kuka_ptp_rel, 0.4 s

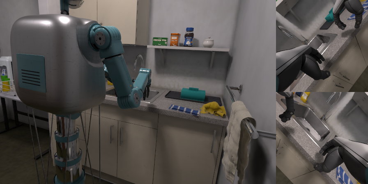R joints 10 16 -3 109 20 -74 -2, 479 -252 374, 9 1 -100, 98 19 9, 40, tips 15 19 124, 21 74 125, 4 75 125. L joints 56 7 -87 94 13 -82 80, 438 -63 374, 8 -2 -100, -98 15 -8, 40, tips 15 -20 125, 21 -74 125, 4 -74 126. Torso joints 462. Base. Camera -602 -697 706, 88 41 -25, 43 -90 5

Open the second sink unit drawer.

R: PTP_REL {A1 0.02, A2 0.03, A3 0.04, A4 -0.10, A5 0.08, A6 0.05, A7 -0.05}
R: GRIP(40.9)
L: PTP_REL {A1 0.01, A2 -0.09, A3 0.00, A4 -0.15, A5 0.02, A6 0.03, A7 -0.03}
L: GRIP(39.8)
SET_base({forward -62.7, left 95.0, turn_left 2.64})
